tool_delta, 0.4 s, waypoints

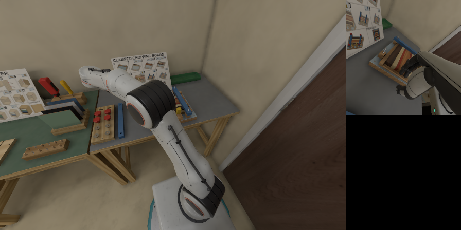R -221 505 556, 10 99 4, 94 -11 32, 38, tips 21 36 176, 33 96 178, 9 96 178, -14 57 94, -30 55 85. Base. Head -19 47. Camera 595, 0 73 68, 100 0 0

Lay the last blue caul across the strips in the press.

R502373512496500499499t500499500i500500500r500500500l500500500 B500500500
